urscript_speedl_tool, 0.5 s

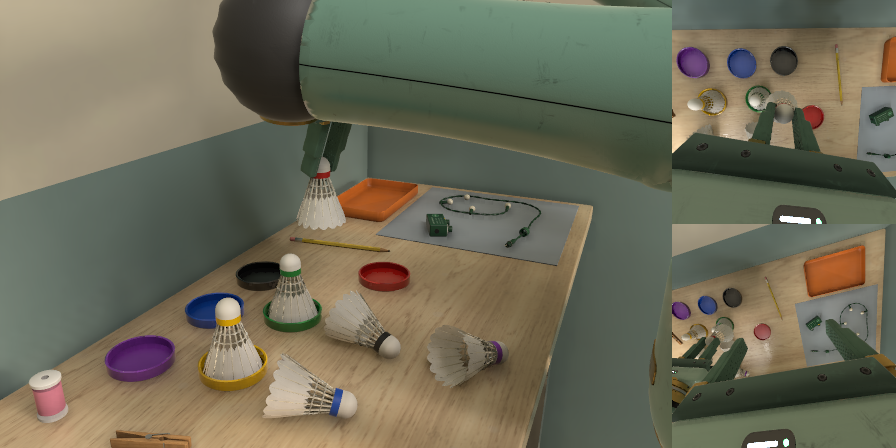R 64 36 898, -16 98 8, 46 1 89, 110. L -21 178 694, -26 94 23, 67 1 74, 25. Camera 371, 0 35 94, 100 1 0

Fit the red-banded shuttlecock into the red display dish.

speedl(in_tool([0.000, 0.000, 0.000, 0.00, 0.00, 0.00]), a=5) # right
rq_move(0) # right
speedl(in_tool([-0.073, 0.176, 0.087, 0.00, 0.00, 0.00]), a=5) # left
rq_move(204) # left
